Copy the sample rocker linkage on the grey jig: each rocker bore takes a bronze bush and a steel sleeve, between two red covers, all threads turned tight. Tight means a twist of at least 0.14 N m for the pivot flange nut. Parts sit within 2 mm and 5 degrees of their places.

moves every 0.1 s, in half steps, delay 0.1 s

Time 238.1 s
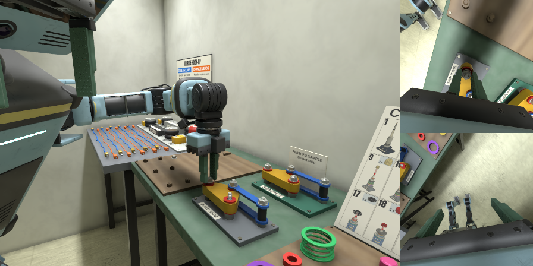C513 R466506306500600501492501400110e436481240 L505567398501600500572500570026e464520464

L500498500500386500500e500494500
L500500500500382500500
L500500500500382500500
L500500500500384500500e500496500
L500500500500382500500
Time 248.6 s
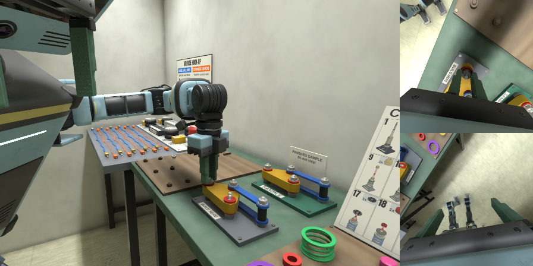C513 R466506306500600501492501400110e436481240 L505567398501600500559500581026e464521464

L500500500500386500500
L500500500500386500500
L500500500500386500500e500496500
L500500500500386500500
L500500500500388500500
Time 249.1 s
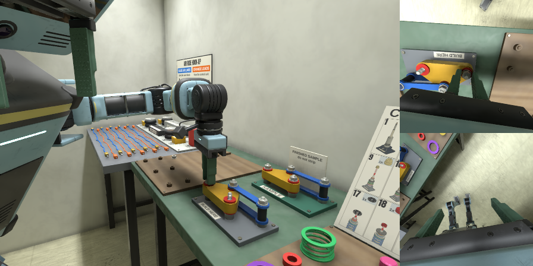C513 R466506306500600500492501400110e436481240 L505567398501600499456501590024e464520464

L500500502500388500500e500498500
L500500500500386500500
L500500500500386500500e500494500
L500500500500386500500
L500500500500388502500
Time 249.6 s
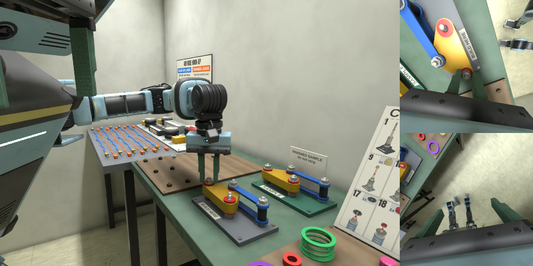C513 R466506306500600500492501400110e436481240 L505567398501600500400501505024e464519464

L500500500500386502500e500492498
L500500500500386500500
L498500500500386500500
L498502500500386500500
L500500500500388500500e500494500
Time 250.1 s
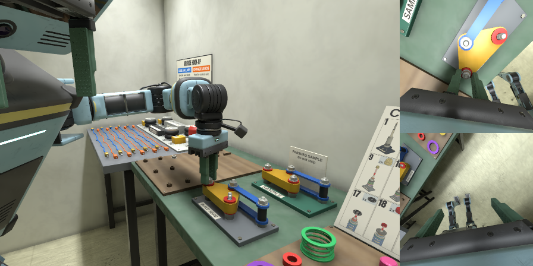C513 R466506306500600500492501400110e436481240 L504567398500600499448500414024e464519464

L500500500500388500500
L500500500500402500492
L502498500500482500500e500494498
L500500500500566500492
L500500500500604500500
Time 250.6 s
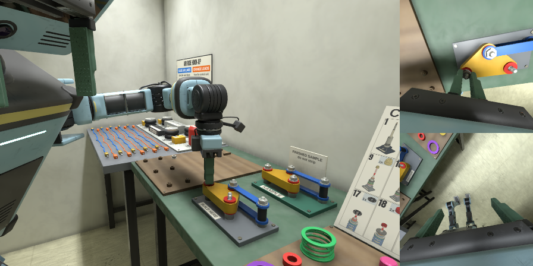C513 R466506306501600500492501400110e436481240 L505567398500600500503500400017e464518464

L500500500500612500500
L500500500500612500493e500500500
L500500500500612500500
L500500500500612500500
L500500500500612500500e500504502
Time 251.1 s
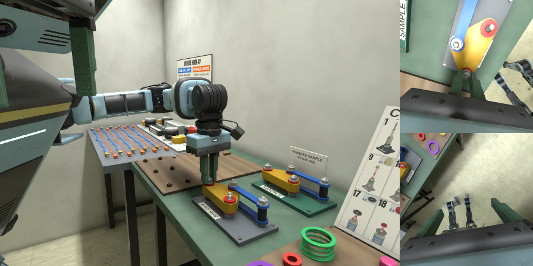C513 R466506306501600500492501400110e436481240 L505567398500600500415500447016e464519464

L500500500500612500500
L500500500500612500500e500500500
L500500500500612500500
L500500500500612500500
L500500500500612500500e500500500
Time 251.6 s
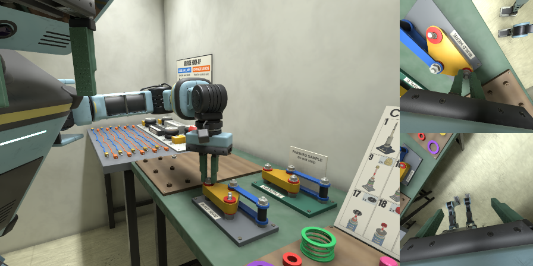C513 R466506306501600500492501400110e436481240 L505567398501600500412501548016e464520464

L500500500500612500500
L500500500500612500500
L500500500500612500500e500502500
L498500500500614500500
L498500500500610500500
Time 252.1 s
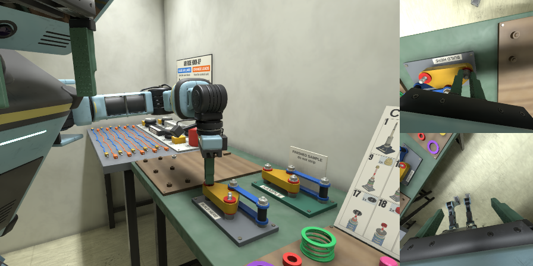C513 R466506306500600500492501400110e436481240 L505567398501600500499500600016e464520464

L498500500500590500500e500500500
L500500500500564500500
L500500500500544500500
L500500500500530500500
L500500500500516500500
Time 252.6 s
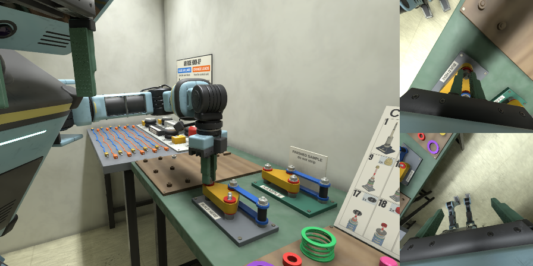C513 R466506306500600501492501400110e436481240 L505567398501600499560500580017e464521464

hold
L500500500500504500500
hold
hold
L500500500500502500510
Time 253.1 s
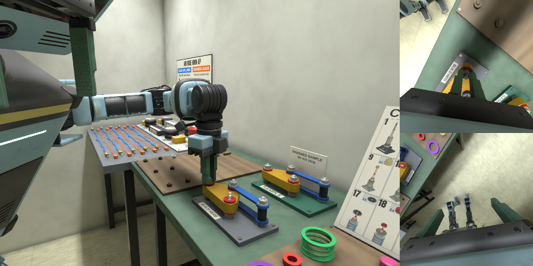C513 R466506306500600501492501400110e436481240 L505567398501600499563500578017e464521464

L500500500500502500509
hold
hold
L500498500
L500490500
L500482502500498500505
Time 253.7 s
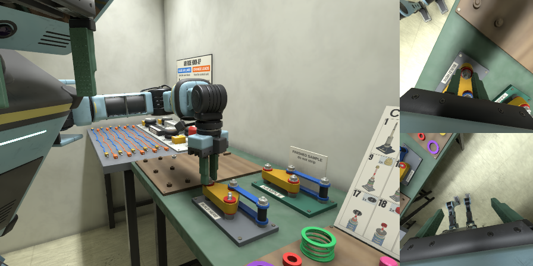C513 R466506306500600500492501400110e436481240 L505567398501600499564500577026e464521464

L497472508500490500500
L494466517500478500500
L485472539500464500500
L477484560500450500500e462490548
L471494577500438500500e451492556
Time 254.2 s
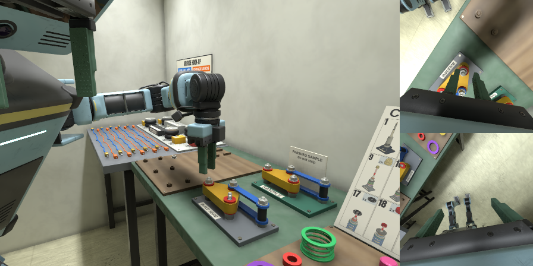C513 R466506306500600501492501400110e436481240 L503560402501600499551500586031e462518467

L468498585500430502500e440500563
L465498586500422502500e436500559
L468500585500418500500
L467502587502412500500
L467500587502410502500
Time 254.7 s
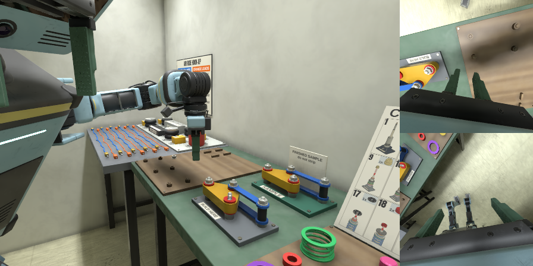C513 R466506306501600501492501400110e436481240 L494559425501600499484501599031e445518484

L467498587500406500500
L466500584500406500500
L465500586500406500500
L467500587500406500500
L468500585502410502500
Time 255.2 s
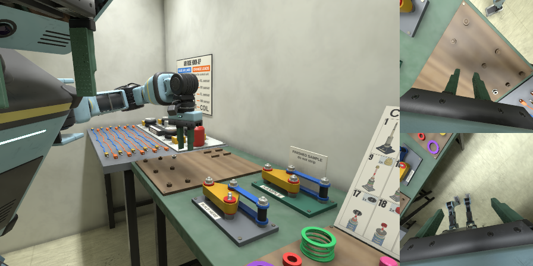C513 R466506306500600501492501400110e436481240 L485559449501600500414501550031e425520495

L467500587502412502500
L467502587500418500500
L467504587500422500500
L468514583500432500500e440510509
L471524573500440500500e449514506
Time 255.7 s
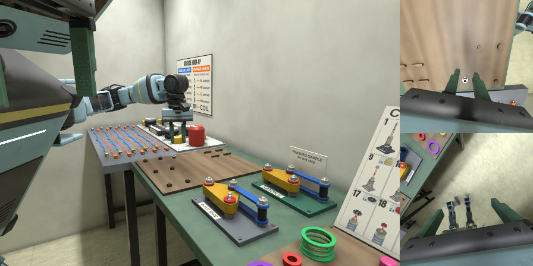C513 R466506306500600501492501400110e436481240 L476560473501600500404501472031e405521500

L477536556500450500500
L487540537502464500500
L492536519502480500500
L497526508
L500514502
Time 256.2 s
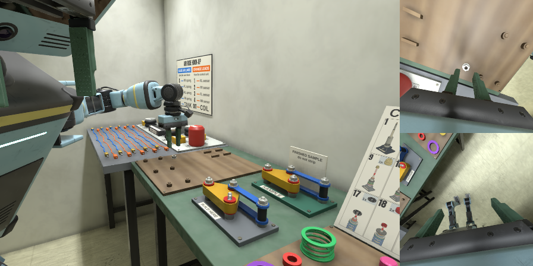C513 R466506306501600501492501400110e436481240 L471569486501600500423501436031e395523500

hold
hold
hold
L500508498
L500518498
L500528500
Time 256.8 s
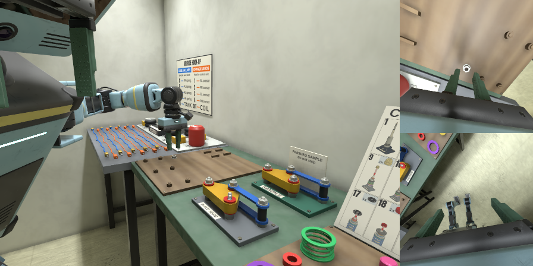C513 R466506306500600500492501400110e436481240 L471571486501600500423501436031e395523500

L500530500
L500526500
L500520500
L500514500
L500508500
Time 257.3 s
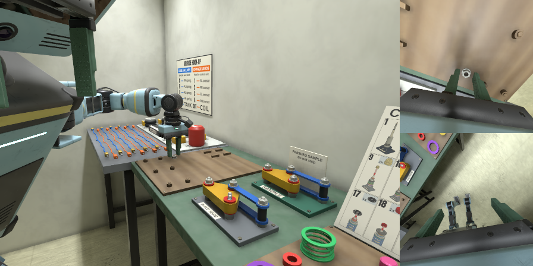C513 R466506306500600500492501400110e436481240 L471578486501600500423501436031e395523500

hold
hold
L500500500500502500492
hold
L500500500500500500492
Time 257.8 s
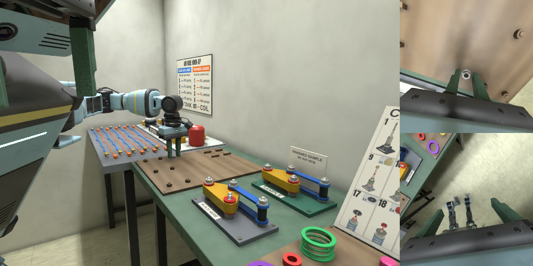C513 R466506306500600501492501400110e436481240 L471579486501600500423501436022e395523500

hold
L500500500500500500493
hold
L500500500500500500493
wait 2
L500486500
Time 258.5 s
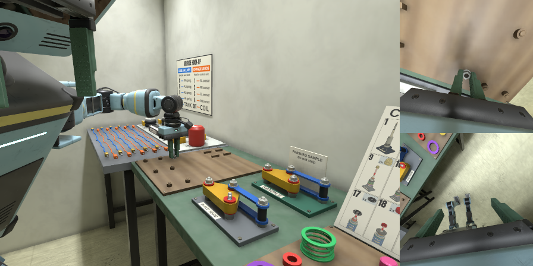C513 R466506306500600500492501400110e436481240 L471579486501600500423501436016e395523500

L500470498500498500500
L503446492500494500500
L508428483500486502500
L517428462500472502500
L525442441500460500500
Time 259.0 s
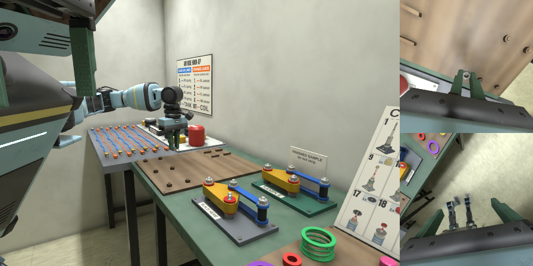C513 R466506306500600500492501400110e436481240 L471568484501600500427501432016e396523500

L534464420500450500500
L540482404500442500500
L543496398500436500500e582490486
Re496494498 L543500398498430500500e581484480
L541502398498424500500
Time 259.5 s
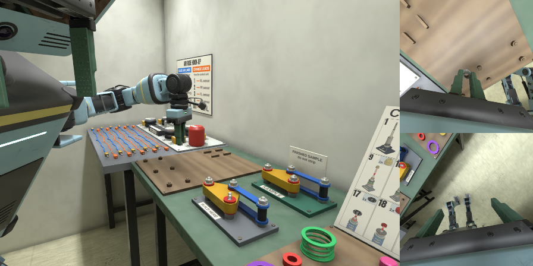C513 R466506306500600500492500400110e436481240 L481559462500600501467501406016e415522498

L540500400500420500500
L542500400500420500500
L543500398498418498500
L543500398498418498500e583484448
L543500398500416500500
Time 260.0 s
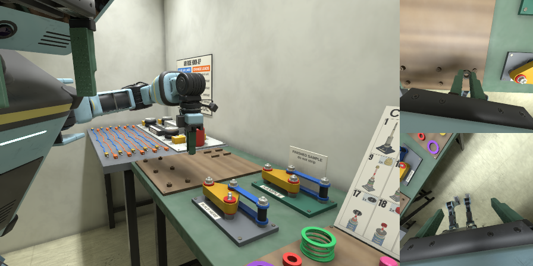C513 R466506306500600500492500400110e436481240 L492559434500600500539500408016e439519488

L543500398500418500500
L541502398500424500500
L540500400500428498500e568484424
L540500400500432498500
L543500398498440498500
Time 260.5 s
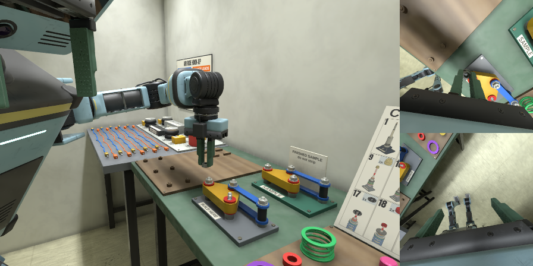C513 R466506306500600500492500400110e436480240 L504559406500600500591500459016e460515469

L542502400498446500500
L539502408500456498500
L534504418500464498500e534494420
L523510442500480498500e521498444
L512514469e509504473
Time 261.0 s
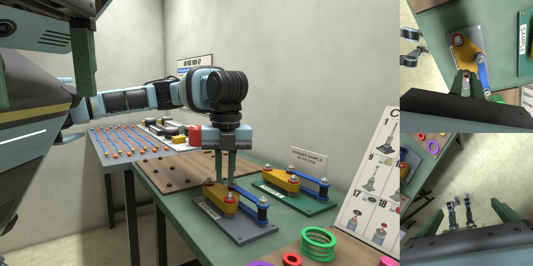C513 R466506306500600500492500400110e436480240 L514560380500600500600500505016e473513445

L505510489498500500500e503500490
Le500498498
hold
hold
hold
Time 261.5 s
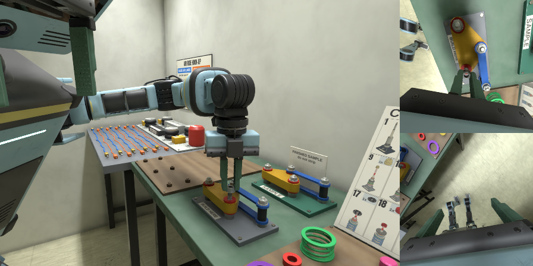C513 R466506306501600500492501400110e436480240 L516562376501600499600499507016e475513441

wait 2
L500502500
L500508500
L500514500
L500514500
L500510500
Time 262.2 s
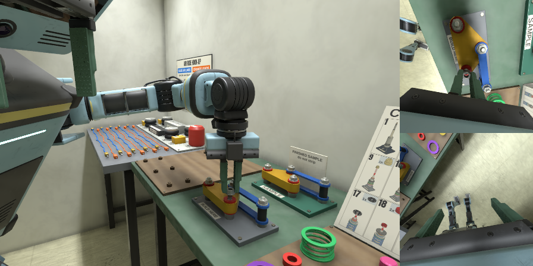C513 R466506306500600500492501400110e436480240 L516563376501600499600500507016e475514441

L500508500
L500508500
hold
hold
L500502500500548500500
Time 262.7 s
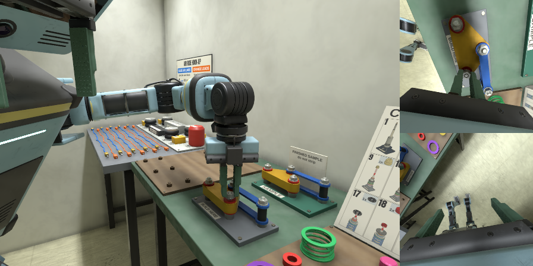C513 R466506306501600500492501400110e436480240 L516566376501600499600500507016e475515441

L500502500500596500500
L500502500500612500500e502504496
L500502498500616500500
L500502498500616500500
L500502498500616500500e500502500
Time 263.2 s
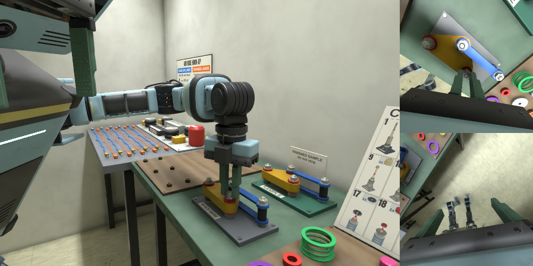C513 R466506306500600500492501400110e436481240 L516566376500600499576499435016e475517441

L500502500500616500500
L500502500500616500500
L500502500500614500500e500502500
L500502500500616500500
L500502500500614500500
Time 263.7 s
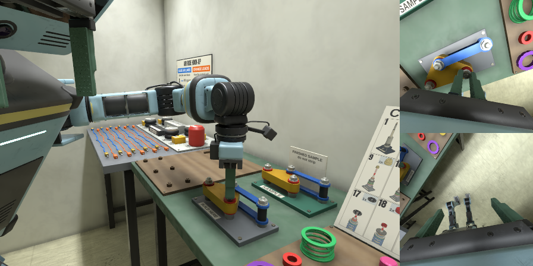C513 R466506306501600500492501400110e436481240 L516566376500600499477499403016e475518441

L500502500500614500500e500502500
L500502500500616500500
L500502500500614500500
L500502500500614500500e500500500
L500502500500614500500
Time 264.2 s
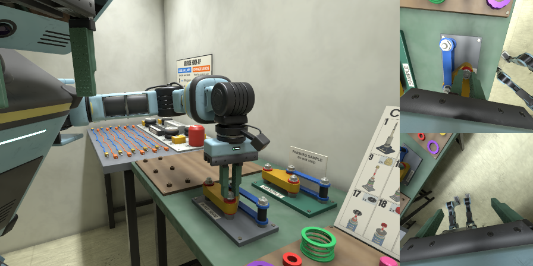C513 R466506306501600500492501400110e436480240 L516566376500600499403500475016e475519441

L500502500500616500500
L500502500500616500500e500504502
L500502500500614500500
L500502500500614500500e500500500
L500502500500616500500
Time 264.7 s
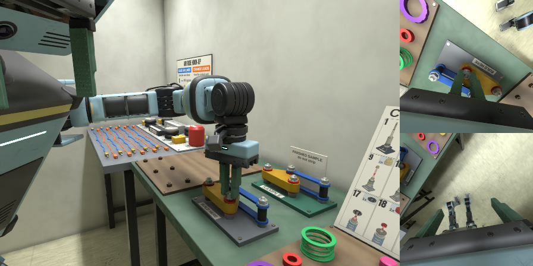C513 R466506306500600500492501400110e436481240 L516566376500600500432500574016e475519441

L500502500500616500500
L500502500500616500500e500500500
L500502500500616500500
L500502500500616500500
L500502500500606500500e500498500
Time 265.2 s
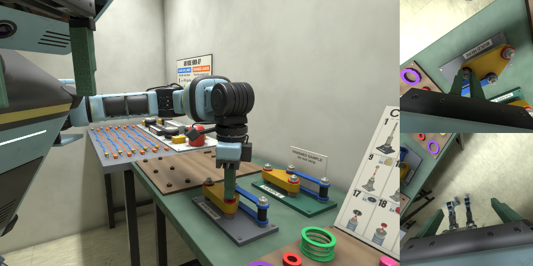C513 R466506306501600500492501400110e436481240 L516566376501600500534500594016e475520441

L500502500500566500500
hold
hold
hold
L500502500500450500510
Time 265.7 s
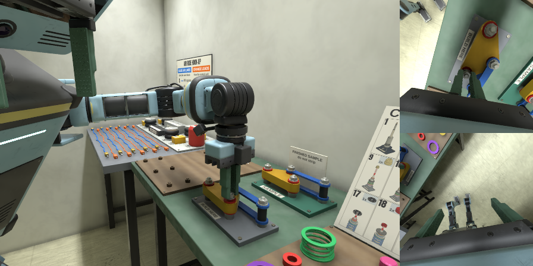C513 R466506306500600500492501400110e436481240 L516566376501600500576500565016e475519441

L500502500500400500508
L500502500500384500500e500500500
L500500500500382500500
L500498500500382500500
L500500500500382500500e500496500
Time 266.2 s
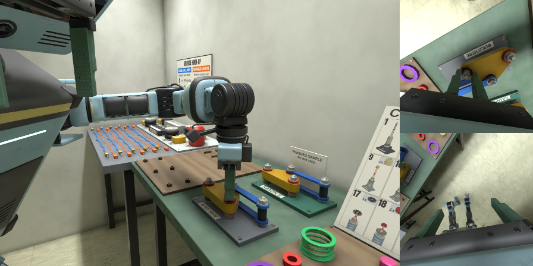C513 R466506306500600500492501400110e436480240 L516566376500600500506500600024e475520441

L500500500500382500500
L500498500500382500500
L500500500500382500500e500494500
L500500500500382500500
L500500500500382500500
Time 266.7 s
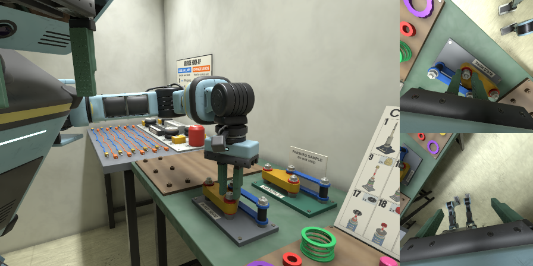C513 R466506306500600500492501400110e436481240 L516566376500600499413501549024e475519441

L500500500500382500500e500498500
L500500500500382500500
L500498500500382500500e500496500
L500500500500382500500
L500500500500382500500e500496500
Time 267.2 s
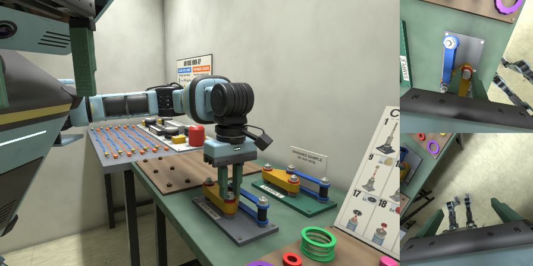C513 R466506306501600500492501400110e436481240 L516566376501600499418500443024e475519441

L500502500500382500500
L500500500500384500500e500492498
L500500500500382500500
L500500500498382500500
L500502500498382500500e500498502
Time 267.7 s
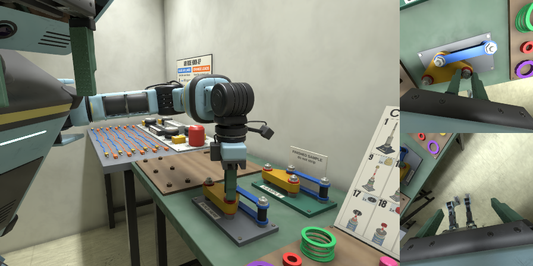C513 R466506306501600500492501400110e436481240 L516566376501600500514500401024e475517441

L502500500500382500500
L500498500500382500500
L500498498500398500492e500496498
L500500500500480500500
L500500500500570500492
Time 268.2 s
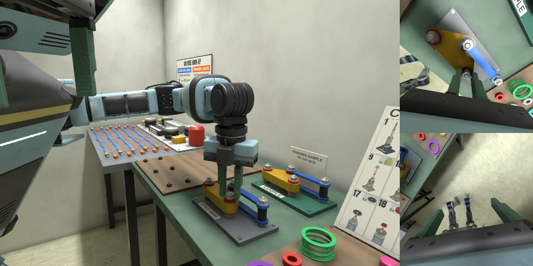C513 R466506306501600500492501400110e436481240 L516566376501600500594499465019e475517441

L500500500500612500500e500498500
L500500500500618500493
L500500500500618500500
L500500500500618500500
L500500500500618500500e500500500
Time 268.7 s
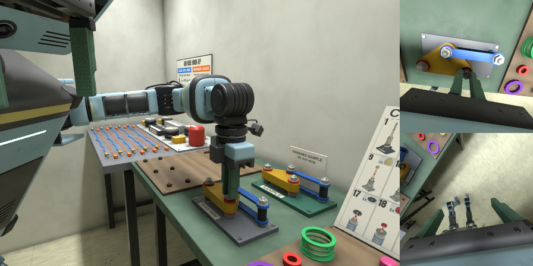C513 R466506306500600500492501400110e436481240 L516566376501600499531499405017e475518441

L500500500500618500500
L500500500500616500500
L500500500500618500500e502500496
L500500500500618500500
L500500500500618500500
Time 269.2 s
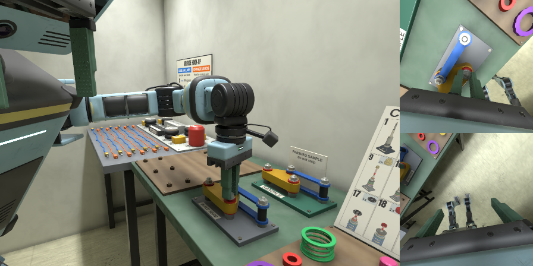C513 R466506306500600500492501400110e436481240 L516566376500600499428500431017e475518441

L500500500500618500500e500502500
L500500500500618500500
L500500500500618500500e500496498
L500500500500618500500
L500500500500618500492
